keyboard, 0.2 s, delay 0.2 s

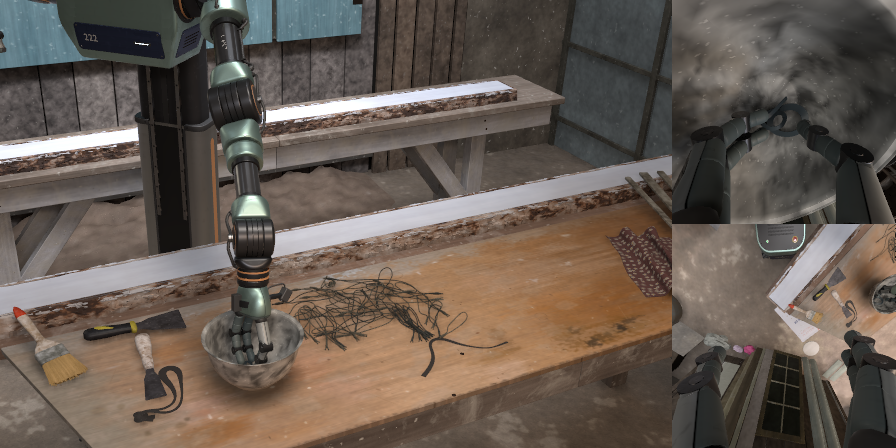R -649 392 1444, 0 100 0, 94 0 -33, 126, tips 0 -75 146, 12 74 147, -12 74 147. L -133 936 1269, 0 96 -27, 56 -22 -80, 31, tips 0 23 146, 12 -25 146, -12 -25 146. Camera 987, 1 45 89, 100 -3 0

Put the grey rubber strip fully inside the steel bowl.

L> r16 w4 i3 e1 j1 x2 index 0 2 0 middle 0 2 0
